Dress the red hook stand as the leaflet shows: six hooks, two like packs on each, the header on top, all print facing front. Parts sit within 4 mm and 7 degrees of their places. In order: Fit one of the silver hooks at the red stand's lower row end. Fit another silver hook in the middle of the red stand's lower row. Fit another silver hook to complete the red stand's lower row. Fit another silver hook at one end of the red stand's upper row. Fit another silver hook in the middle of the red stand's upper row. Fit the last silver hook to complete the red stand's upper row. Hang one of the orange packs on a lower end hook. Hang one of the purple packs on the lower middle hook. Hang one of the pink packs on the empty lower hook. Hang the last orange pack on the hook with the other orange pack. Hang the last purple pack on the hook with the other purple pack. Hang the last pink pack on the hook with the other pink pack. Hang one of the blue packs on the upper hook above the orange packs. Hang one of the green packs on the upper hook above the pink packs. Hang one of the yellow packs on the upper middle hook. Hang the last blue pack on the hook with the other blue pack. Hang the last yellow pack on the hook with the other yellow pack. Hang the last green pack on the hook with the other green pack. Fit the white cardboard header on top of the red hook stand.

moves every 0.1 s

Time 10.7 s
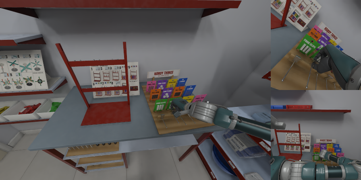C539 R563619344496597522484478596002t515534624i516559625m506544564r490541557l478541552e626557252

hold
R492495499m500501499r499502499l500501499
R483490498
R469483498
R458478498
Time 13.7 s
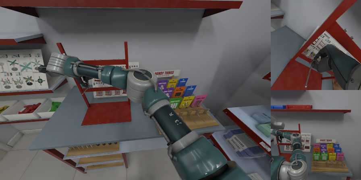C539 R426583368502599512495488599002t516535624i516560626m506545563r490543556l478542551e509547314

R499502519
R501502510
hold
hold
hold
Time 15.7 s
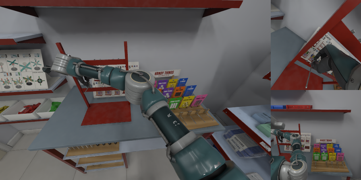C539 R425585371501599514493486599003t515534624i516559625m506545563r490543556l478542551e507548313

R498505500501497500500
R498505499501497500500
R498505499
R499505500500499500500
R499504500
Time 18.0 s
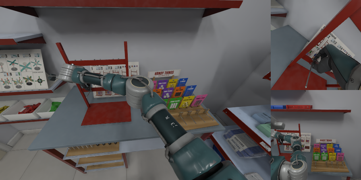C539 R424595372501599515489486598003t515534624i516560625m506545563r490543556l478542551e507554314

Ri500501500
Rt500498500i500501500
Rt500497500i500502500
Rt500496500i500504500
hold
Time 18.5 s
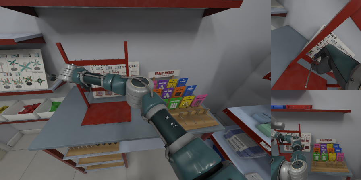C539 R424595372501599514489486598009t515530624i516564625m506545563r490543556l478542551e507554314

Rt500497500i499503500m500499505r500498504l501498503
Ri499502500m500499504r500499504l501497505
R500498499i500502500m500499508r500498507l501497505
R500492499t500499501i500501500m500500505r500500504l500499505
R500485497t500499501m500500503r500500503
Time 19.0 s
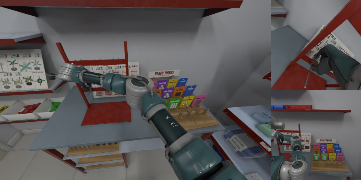C539 R424593372501599514489486598013t515527624i515567625m506543570r490541563l478539557e507554314

R502482489m500500502r500500502l500500503
R505482480m500500502r500500502
R518488472m500500502r500500502l501500501e525490510
R533495467m500500502
R547503472m500500502r500499501
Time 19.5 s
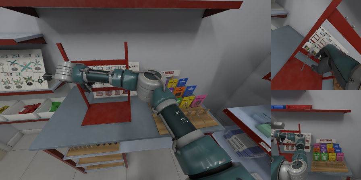C539 R433588360500599515489485598013t515527625i515567625m507543573r490541565l479539559e518550318

R554508479
R556510485500499500500r500499501e557504510
R556511487
R556512488500499500500
R556512488500499500500
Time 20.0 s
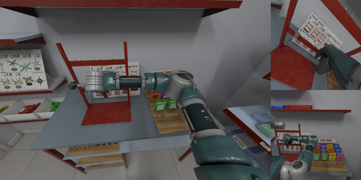C539 R462593353499599517488483598013t515527625i515567625m507543574r490540566l479539559e547552322

R557512489501499500500e558507493
R556513490e558506489
R556513490501499500500e559507484
R555512489
R555512489501499500500
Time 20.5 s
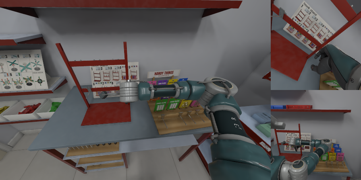C539 R492599349498598519486481597013t515527625i515567625m507543574r490540566l479539559e577557315

R555512489501498500500
R555512490
R555511490500499500500e556506456
R555512490501499500500e552503450
R555513490e549502445
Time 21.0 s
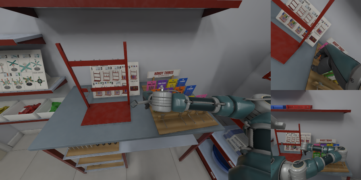C539 R521606344497598520484479597013t515527625i515567625m507543574r490540566l479539559e606561295

R554514491
R553516492500500500500
R549521493
R542525495
R525525497
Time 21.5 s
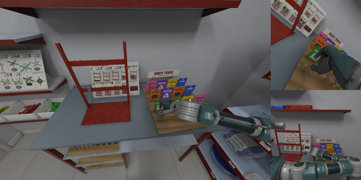C539 R545616341497598520484479597013t515527625i515567625m507543574r490540566l479539559e622562267

R510521498
R501512499
R499504499
hold
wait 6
R498499499
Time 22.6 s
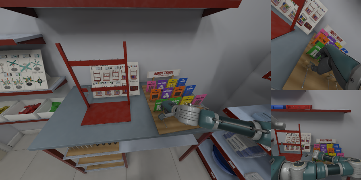C539 R547620341497598520484479597013t515527625i515567625m507543574r490540566l479539559e623563265

hold
hold
hold
R500504500501500501500
R501509501502500501500
R501514500
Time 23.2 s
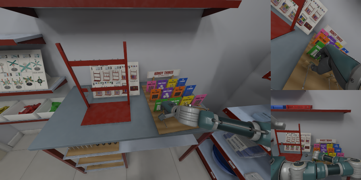C539 R547622342496598522484478596013t515527625i515567625m507543574r490540566l479539559e623563265

R500516500
R500514499
R500511499
R499506498
hold
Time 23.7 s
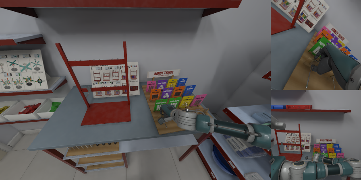C539 R547629342496597522484478596013t515527625i515567625m507543574r490540566l479539559e623565266

hold
hold
Rt500506500i500496500
hold
Rt500506500i500495500
Rt500505500i500495500
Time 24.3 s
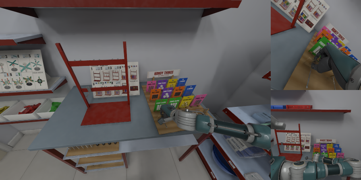C539 R547629342495597522484478596005t515532625i515563625m507543574r490540566l479539559e623565266

Rt500505500i500495500
Rt500501500i501495500
Rt500504499i500497499
Rt501508497i501493497m500500498r500500498l500500499
Rt501513495i502490496m500500497r500500497l500500497
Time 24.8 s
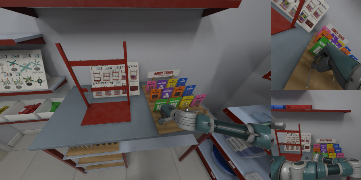C539 R547629342495597522484478596002t515534625i516560625m507543573r490540565l479539559e623565266

Rm500500497l501500497
R499496500i502490497m500500497r500500497
R499491500m500500497r500500497l501501498
R499486499t501512497i501490497m500500497l501500498
R499481499m500500497r500500497l500500498
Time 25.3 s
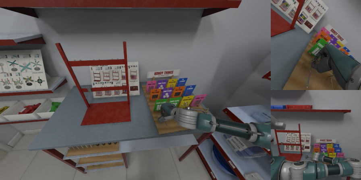C539 R547625342495597522484478596002t515535624i516560625m507544568r490540561l479539555e623564265

R499480499m500500497l500500498
R499481499
R499486499m500500497r500501497l500501498
hold
hold
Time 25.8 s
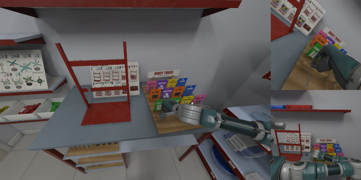C539 R547618342496597522484478596002t515535625i516560625m507544564r490541557l478540552e623563264

Rm500501498r500501499l500501499
hold
R495498499
R488495499r500502499
R475491501e493499522
R462487502e486500536
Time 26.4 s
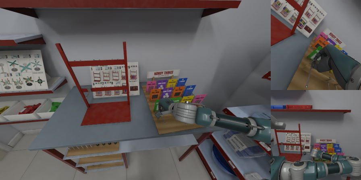C539 R540616343495597522484477596002t515535625i516560625m507545563r490543556l478541551e622563269

R453483504e479499546
R450482506
R449481508
R449482508499501500500
R449481509
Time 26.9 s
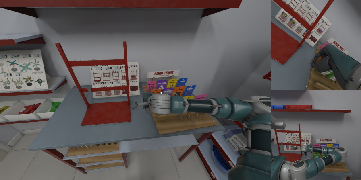C539 R515607346496598521485478596002t515535625i516560625m507545563r490543556l478541551e606563295

R449481509499501499500e453490543
R449482509500502499500e452488538
R449482509500502499500
R449482510
R449482510499501500500
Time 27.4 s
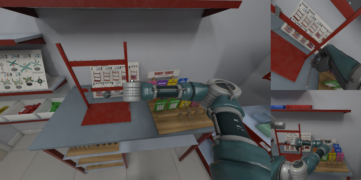C539 R489598352498598520487480597002t515535625i516560625m507545563r490543556l478541551e580558314

R450482510499501500500e449489519
R450482511500501500500e448488515
R450482511500501500500e449488511
R450483512500501500500e449489507
R451482514
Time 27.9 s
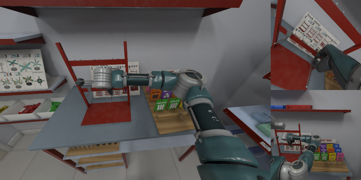C539 R463588358499598519489481598002t515535625i516560625m507545563r490543556l478541551e553551322

R452484517
R461489521
R475496525
R488501524
R496502520
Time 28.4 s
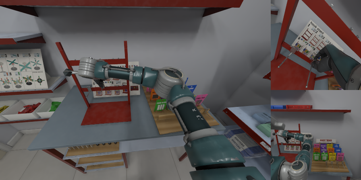C539 R449585370499598518489482598002t515535625i516560625m507545563r490543556l478541551e536550322

R499502513
hold
hold
hold
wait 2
R500500499
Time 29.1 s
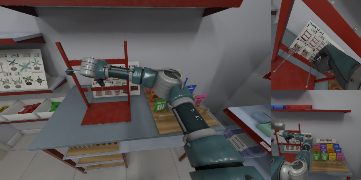C539 R449586373498598519489481598002t515535625i516560625m507545563r490543556l478541551e535550322

hold
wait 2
R500500500
R500501501499501500500
R501503503
R501504502
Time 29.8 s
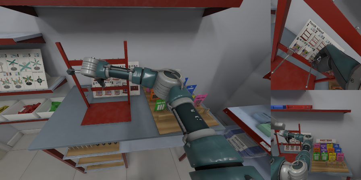C539 R449587374499598518490482598002t515535625i516560625m507545563r490543556l478541551e535551322

R500504501500500499500e499499500
R499504500
R499503501
R499505501
R499504500
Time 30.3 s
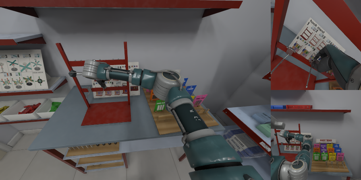C539 R449590375499598518490482598002t515535625i516560625m507545563r490543556l478541551e534552322

R500505499
R500505498
R500505498
R499505498
R499506498
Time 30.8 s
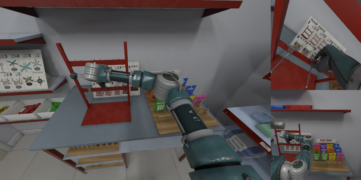C539 R449593375499598518490482598002t515535625i516560625m507545563r490543556l478541551e535554322

R499506498
R499505499
R500505499
hold
R500501498
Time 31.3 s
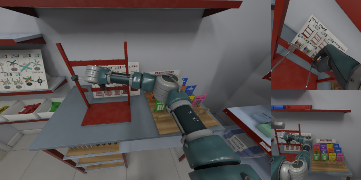C539 R449595375499598518490482598002t515535624i516560625m507545563r490543556l478541551e535555322

hold
R499500499
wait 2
Rt501506498i501495498
Rt501500500i500499500
Rt500499500i500501500
Rt500499500i500502500
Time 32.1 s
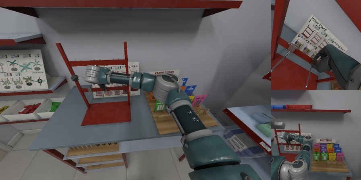C539 R449595375499598518490482598004t515534625i516561626m507545563r490543556l478541551e535555322

Rt500498500i500502500
Rt500497500i500503500
Rt500493500i500505500m500499504r500499504l500500502
Rl500499503
Rm500500506r500498507l501498506
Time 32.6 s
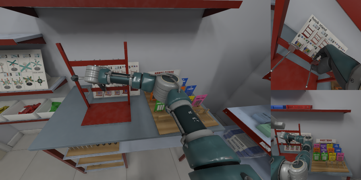C539 R449596375499598518490482598013t515527625i516567625m507544566r490542559l478541554e535555322

Rm499500506
R500496498i499500500m499500506r499501503l500500503
R500489498m500500502r500500502l500500502
R500483494m500500502r500500502l500500502
R500481486m500500502r500499502
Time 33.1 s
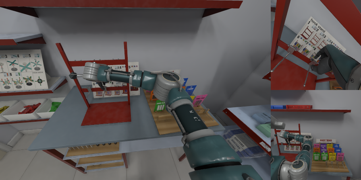C539 R449591373499598518490482598014t515526625i515568625m506543572r490541565l478539559e535554322

R509485476e513489500
R523492469
R538498469m500500501
R548504476
R552507483499500498500e550504496
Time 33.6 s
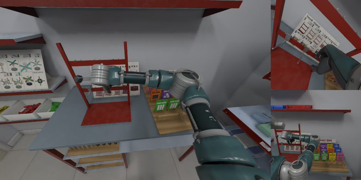C539 R466588360499598519490481598014t515526625i515568625m506543574r490541566l478539559e551551322

R553509487500500497500e549504493
R553509488500500496500e551502489
R554510489500500496500
R553508489500500495500
R553508489501500495500
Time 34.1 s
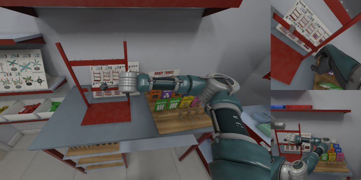C539 R494593355505598520488481597014t515526625i515568625m506543574r490541566l478539559e576553316

R553509490501500495500e548504476
R553509490501500495500e548502472
R553508490501499495500e545502468
R552508491501500495500
R553508491501500495500
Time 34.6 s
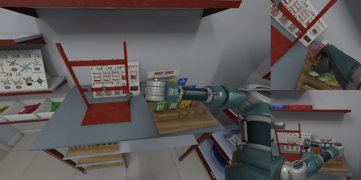C539 R523598351513597522486480597014t515526625i515568625m506543574r490541566l478539559e600555301

R553509491501500495500
R553510492501500495500
R553511492501500496500
R553512494501500496500
R552514495
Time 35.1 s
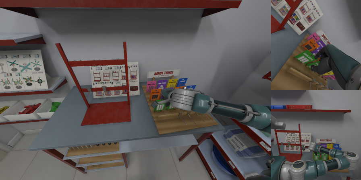C539 R551604348521595524484479597014t515526625i515568625m506543574r490541566l478539559e618559276

R552516496500500498500
R552519497
R548522498
R541526498501500499500
R528526499
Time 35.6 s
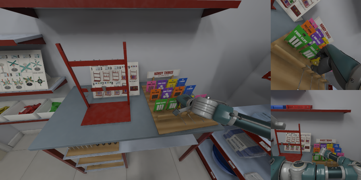C539 R576615347522594524484479596014t515526625i515568625m506543574r490541566l478539559e626560253

R513523499
R503514499500500500500
R499506499
hold
hold
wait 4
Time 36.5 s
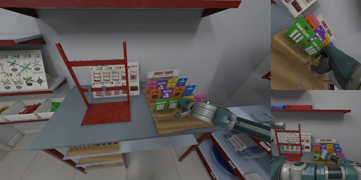C539 R578621347522595524484479596014t515526625i515568625m506543574r490541566l478539559e626560252

R500504498
R501509498
R501514498501501501500
R500515499
R500515499500500500500
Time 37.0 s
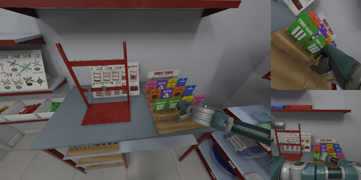C539 R578627347521595525485478596014t515526625i515568625m506543574r490541566l478539559e626561252

R500511499
R499506498
hold
hold
hold
Rt500506500i501495500
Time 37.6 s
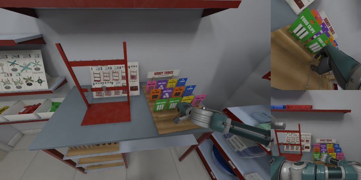C539 R578629347521595524484479596014t515526625i515568625m506543574r490541566l478539559e626561253

hold
Rt500506500i500495500
Rt500505500i500495500
Rt500505500i500495500
Rt500505500i501495500
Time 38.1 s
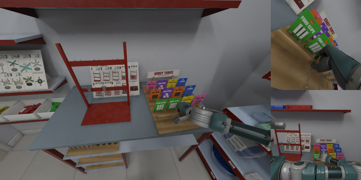C539 R578629347521595524484479596003t515534625i515561626m506543574r490541566l478539559e626561253

Rt500503499i500497499
Rt500508497i501493497m500500498r500500499l501500499
Rt501512496i502489496m500500497r500500497l501500497
Rt501512496i502489496m500500497
R499496499i502488496m500500497r500500497
R499491499m500500497r500500497l500500498
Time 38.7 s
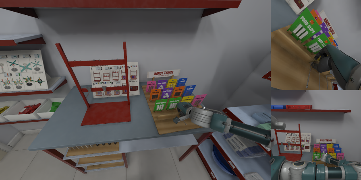C539 R578628347521595524484479596002t515535624i516560625m506544570r490541562l479539556e626561253

R499486499m500500497l500500498
R499481499m500500497r500500497l500501498
R499480500
R499481499m500500497r500501497l500501498
R499486499
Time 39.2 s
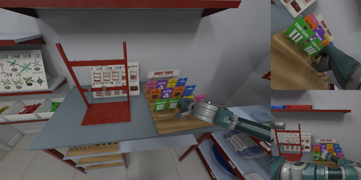C539 R578619347522595524484479596002t515535624i516560625m507544566r490541558l478541553e626560251

Rm500500497r500501498l500501498
hold
hold
R491496498m500501498r500501499l500501499
R481491497
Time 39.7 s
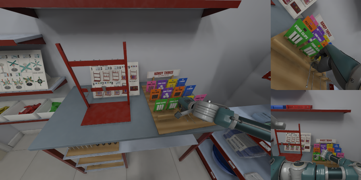C539 R576618347521595524484479596002t515535624i516560625m507544563r490542556l478542551e626560251

R467485497
R455481497
R448478497
R447478498499501500500
R446479499e478492555
